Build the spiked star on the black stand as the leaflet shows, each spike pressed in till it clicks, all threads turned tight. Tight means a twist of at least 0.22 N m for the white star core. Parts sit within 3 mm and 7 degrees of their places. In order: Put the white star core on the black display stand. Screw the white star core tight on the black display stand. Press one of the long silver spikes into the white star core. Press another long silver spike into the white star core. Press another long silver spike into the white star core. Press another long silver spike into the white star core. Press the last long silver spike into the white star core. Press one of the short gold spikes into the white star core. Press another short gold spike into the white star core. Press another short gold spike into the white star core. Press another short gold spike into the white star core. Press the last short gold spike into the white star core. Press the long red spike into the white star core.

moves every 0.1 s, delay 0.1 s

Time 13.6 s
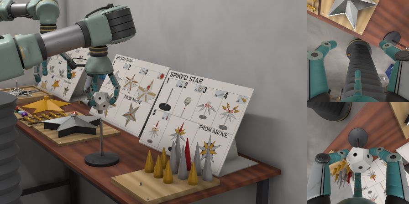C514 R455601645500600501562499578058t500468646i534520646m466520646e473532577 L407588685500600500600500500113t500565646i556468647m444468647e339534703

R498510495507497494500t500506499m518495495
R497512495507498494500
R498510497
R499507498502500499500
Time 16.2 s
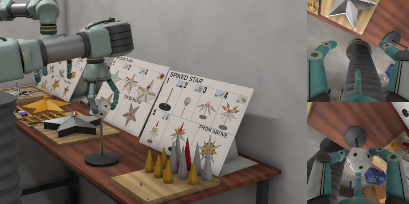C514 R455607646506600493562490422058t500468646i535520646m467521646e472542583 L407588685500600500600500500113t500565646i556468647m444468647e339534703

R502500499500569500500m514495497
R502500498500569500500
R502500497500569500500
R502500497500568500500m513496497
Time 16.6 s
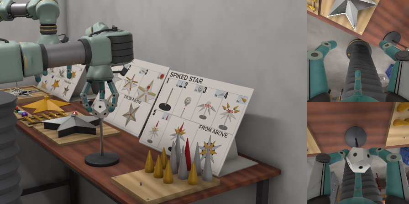C514 R455607646499600490490490401058t500467646i535520646m467520646e472548583 L407588685500600500600500500113t500565646i556468647m444468647e339534703

R502500496500568500500t500503499i485498497
R502500496500569501500
R501500495500569500500e504528489
R501500495500569500500i485497497e503528491
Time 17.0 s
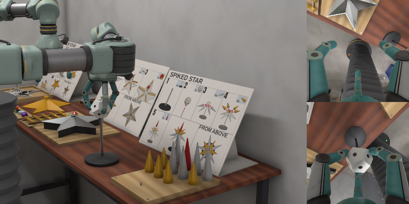C514 R456607646493600494423490437058t500467646i534520646m467520646e474554581 L407588685500600500600500500113t500565646i556468647m444468647e339534703

R500500495500568500500i485498497
R500500495500569500500i486498497m513497497
R499500495500569500500
R498500495500569500500i485497497
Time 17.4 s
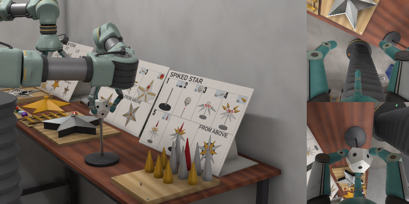C514 R456607645490600501401490509058t500467646i534520646m466520646e475562577 L407588685500600500600500500113t500565646i556468647m444468647e339534703

R498500495500569500500i486498497e500518493
R497500496500568500500e501510493
R497500496500569500500e501504496
R497500497500565500500i486497497e500505498
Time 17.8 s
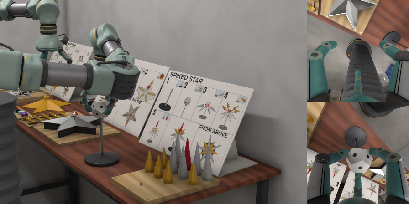C514 R456607644494600508436490576058t500467646i533520646m466520646e475568574 L407588685500600500600500500113t500565646i556468647m444468647e339534703

R497500497500547500500
Ri487497497
hold
hold
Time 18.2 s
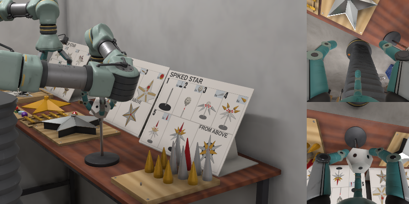C514 R455608644498599510480490598058t500468646i533520646m465521646e475570574 L407588685500600500600500500113t500565646i556468647m444468647e339534703

hold
Rt500502499i490498498m511497498
Rt500501500i497499500m504499500
Rt500499500i501500500m499500500
Rt500497500i502501500m498501500
Rt500496500i503502500m498501500
Rt500495500i503502500m497502500
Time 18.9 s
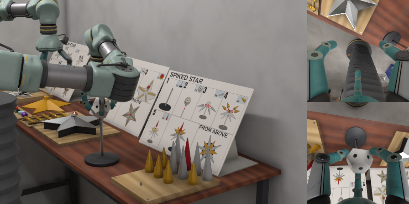C514 R455608644498599510481490598063t500466646i535521646m463522646e475570574 L407588685500600500600500499113t500565646i556468647m444468647e339534703

Rt500487500i509505500m491505500
Rt500488501i506503500m491505500
Ri504501500m496502500
Rm502498500
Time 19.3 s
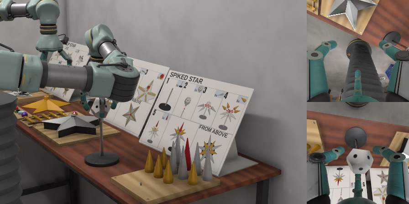C514 R455608644498600510481490598083t500453647i542525646m455527647e475570574 L407588685500600500600500500113t500565646i556468647m444468647e339534703

R500498500500498500500
R499498500499484498500t500499500
R499498501497466497500e501476507
R498497502495448496500
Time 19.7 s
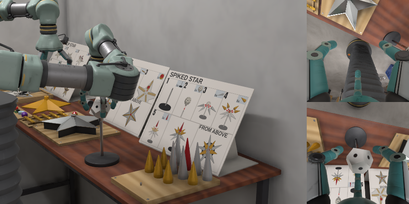C514 R455608644498600509472491596082t500451647i542524646m458525647e475569574 L407588685500600500600500500113t500565646i556468647m444468647e339534703

R499496502494436496500
R499496502495429496500
R499497501496426497500
R499498500498425498500
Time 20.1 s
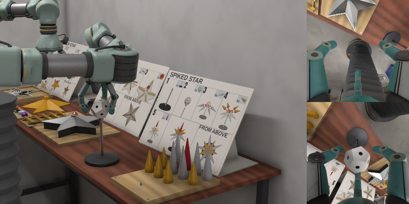C514 R455607645499600502416499554082t500451647i542524646m458524647e475559577 L407588685500600500600500500113t500565646i556468647m444468647e339534703

R499498499499425499500
R499498498500425500500
R500498498500424500500
R500499499500424500500e499488501
